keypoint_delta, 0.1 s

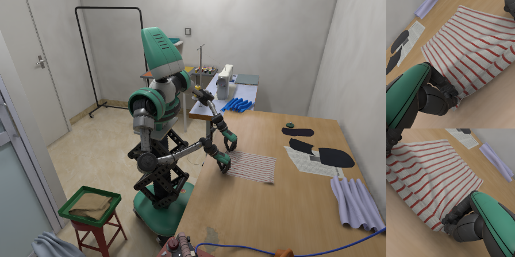R 164 908 1075, 1 100 1, 100 -1 -5, 0, tips 14 41 124, 23 49 125, 4 52 125, -13 47 122, -27 49 110. L 227 910 1267, -1 100 -1, -86 0 51, 0, tips 13 -38 124, 21 -50 126, 4 -51 126, -13 -47 122, -28 -49 109. Base. Camera 1731, -1 51 86, 100 1 0

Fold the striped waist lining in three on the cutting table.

R501494499500499499500499499t505528486i495484492m500492496r500500500l500500500 L501493500500501500500501500t506470487i499517492m500509495r500499500l501499500 B500500500
